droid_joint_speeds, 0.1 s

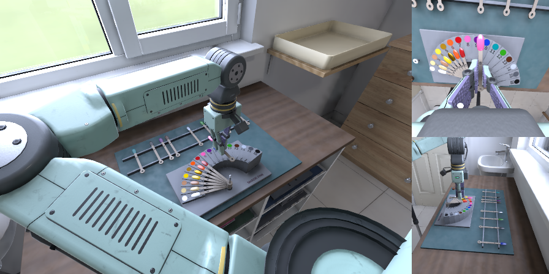R joints -41 107 82 125 72 86 95, 577 -158 121, 1 0 -100, 0 -100 0, 7. Torso joints 610. Base. Camera 273 91 546, 60 -38 -70, -57 -82 -3

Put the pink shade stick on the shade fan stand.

[-0.29, -0.03, -0.06, 0.32, 0.01, -0.05, -0.03, 1.00, 0.002, 0.000, 0.000, 0.00]
